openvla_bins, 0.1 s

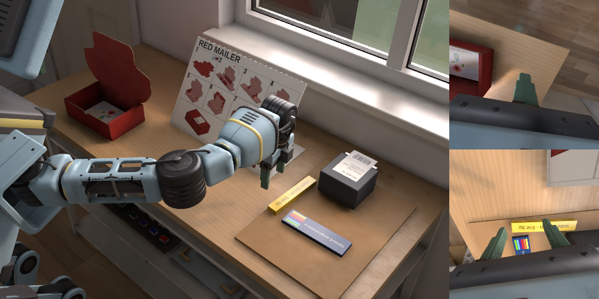R 128 71 1335, 0 76 64, 58 -52 62, 68. L -619 -268 1691, 7 80 60, -78 -33 53, 0. Base. Camera 1009, 0 -77 -64

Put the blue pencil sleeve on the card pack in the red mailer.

131 128 127 128 128 128 158 128 128 128 128 128 128 0 128 128 128
